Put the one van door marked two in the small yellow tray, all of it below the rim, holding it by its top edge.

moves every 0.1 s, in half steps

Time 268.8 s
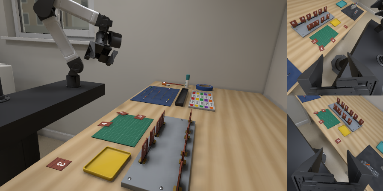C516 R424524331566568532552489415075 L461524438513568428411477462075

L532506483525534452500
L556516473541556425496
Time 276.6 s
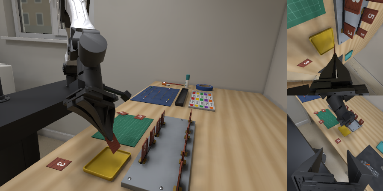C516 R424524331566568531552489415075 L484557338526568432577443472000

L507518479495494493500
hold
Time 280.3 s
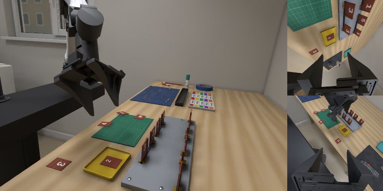C516 R424524331566568532552489415075 L479543351523571433581448473075

hold
L496492513
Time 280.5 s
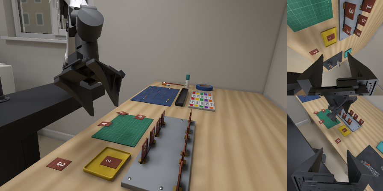C516 R424524331566568532552489415075 L479543351523571434581449473075

hold
hold
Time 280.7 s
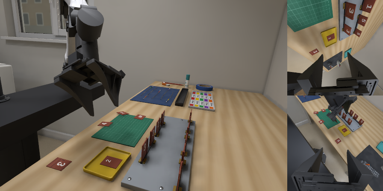C516 R424524331566568532552489415075 L479543351523571434581449473075

hold
hold
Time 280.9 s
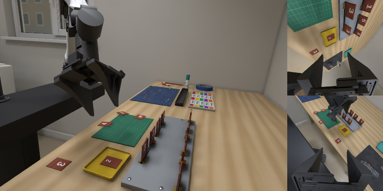C516 R424524331566568532552489415075 L479543351523571434581449473075

hold
hold
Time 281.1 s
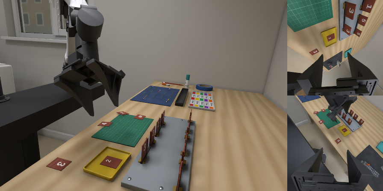C516 R424524331566568532552489415075 L479543351523571434581449473075

done
